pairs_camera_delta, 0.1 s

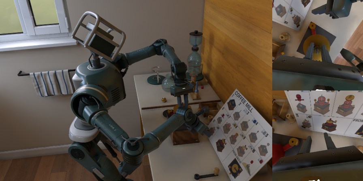R 347 208 1240, 62 49 61, 45 41 -79, 43. L 252 86 1318, 15 95 27, -93 23 -30, 25. Base. Camera 933, -6 -86 -50

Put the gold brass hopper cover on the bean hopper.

R: position x=+0 y=+0 z=+0 | L: position x=+0 y=+1 z=+0 rotation rx=+0.1 ry=+0.0 rz=+0.1 grip=+17 | base forward=+0 left=+0 turn_left=+0.0
